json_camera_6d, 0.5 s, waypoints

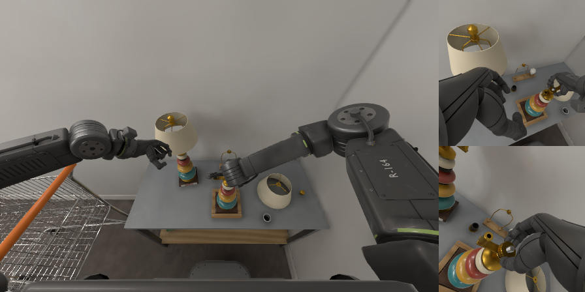R 40 123 615, -1 68 73, 11 -73 68, 22, tips 11 21 104, 21 56 106, 5 57 105, -8 34 54, -18 33 48. L -161 48 470, 64 67 37, -3 50 -86, 23, tips 13 -15 91, 14 -64 91, 5 -37 63, -8 -33 55, -18 -33 50. Base. Head 0 48. Camera 854, 0 -67 -74
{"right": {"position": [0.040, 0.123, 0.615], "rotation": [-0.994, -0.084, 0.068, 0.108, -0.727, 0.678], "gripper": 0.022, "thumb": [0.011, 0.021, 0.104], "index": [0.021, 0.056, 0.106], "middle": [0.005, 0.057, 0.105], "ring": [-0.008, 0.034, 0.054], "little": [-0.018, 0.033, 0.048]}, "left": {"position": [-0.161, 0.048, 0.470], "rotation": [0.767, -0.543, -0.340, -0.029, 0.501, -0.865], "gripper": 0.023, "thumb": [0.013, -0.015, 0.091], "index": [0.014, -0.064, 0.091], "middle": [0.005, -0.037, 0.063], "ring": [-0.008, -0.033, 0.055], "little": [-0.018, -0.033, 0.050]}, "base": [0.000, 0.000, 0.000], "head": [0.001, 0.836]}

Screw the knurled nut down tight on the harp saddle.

{"right": {"position": [0.040, 0.122, 0.615], "rotation": [-0.966, -0.196, 0.171, 0.260, -0.717, 0.647], "gripper": 0.024, "thumb": [0.011, 0.020, 0.104], "index": [0.020, 0.057, 0.106], "middle": [0.005, 0.058, 0.105], "ring": [-0.008, 0.034, 0.053], "little": [-0.017, 0.033, 0.048]}, "left": {"position": [-0.162, 0.048, 0.470], "rotation": [0.767, -0.544, -0.341, -0.029, 0.501, -0.865], "gripper": 0.024, "thumb": [0.013, -0.015, 0.091], "index": [0.014, -0.064, 0.091], "middle": [0.005, -0.037, 0.063], "ring": [-0.008, -0.033, 0.055], "little": [-0.018, -0.033, 0.049]}, "base": [0.000, 0.000, 0.000], "head": [0.001, 0.836]}
